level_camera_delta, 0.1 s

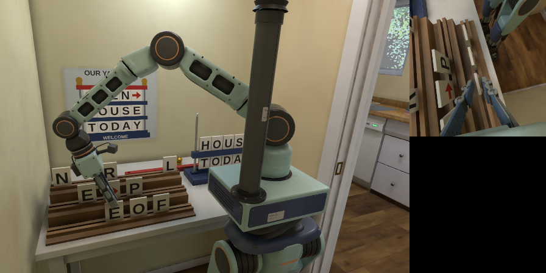R -279 471 765, 35 93 15, 40 0 -92, 24. Base. Camera 572, 2 30 95, 100 -6 0

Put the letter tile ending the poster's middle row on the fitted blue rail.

R499515500500500500500 B500500500
